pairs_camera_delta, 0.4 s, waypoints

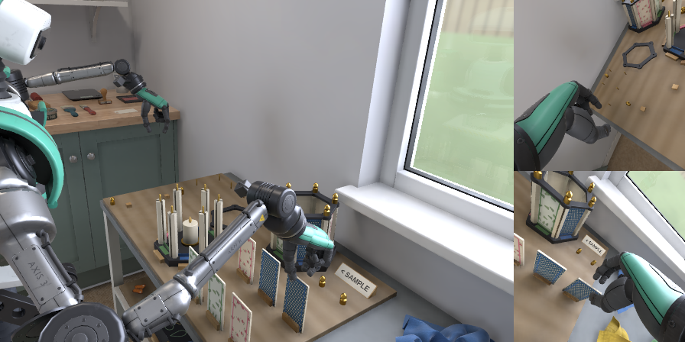R 87 198 799, -5 92 39, 79 -20 58, 24, tips 15 27 125, 24 67 125, 6 66 125, -10 41 66, -21 39 60. L -335 -140 1353, -5 92 38, -100 -5 -2, 20, tips 15 -22 124, 15 -72 125, 6 -43 74, -9 -40 66, -22 -39 59. Base. Camera 637, 4 -92 -38

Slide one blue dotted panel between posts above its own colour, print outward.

R: position x=-5 y=+23 z=+16 rotation rx=+2.0 ry=-0.3 rz=-2.3 grip=-7 thumb thumb_x=+0 thumb_y=+4 thumb_z=+0 index index_x=+0 index_y=-4 index_z=+0 middle middle_x=+0 middle_y=-4 middle_z=+0 ring ring_x=+0 ring_y=-1 ring_z=+0 little little_x=+0 little_y=+0 little_z=+0 | L: position x=+0 y=-1 z=+0 rotation rx=+0.0 ry=-0.2 rz=-0.1 grip=-1 thumb thumb_x=+0 thumb_y=-1 thumb_z=+0 index index_x=+1 index_y=+1 index_z=+0 middle middle_x=+0 middle_y=+0 middle_z=+0 ring ring_x=+0 ring_y=+1 ring_z=-1 little little_x=+0 little_y=+0 little_z=+0 | base forward=+0 left=+0 turn_left=+0.0
